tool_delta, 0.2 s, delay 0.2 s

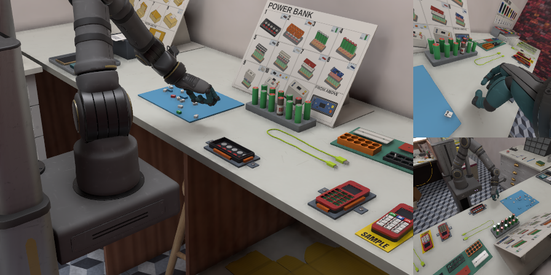R -2 573 1387, 24 90 37, 87 -3 -49, 7, tips 15 25 90, 15 54 91, 5 36 63. Base. Camera 640, 0 44 90, 100 0 0

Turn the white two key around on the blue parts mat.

R508446541506506496501t500500500i500500500m500500500 B500500500
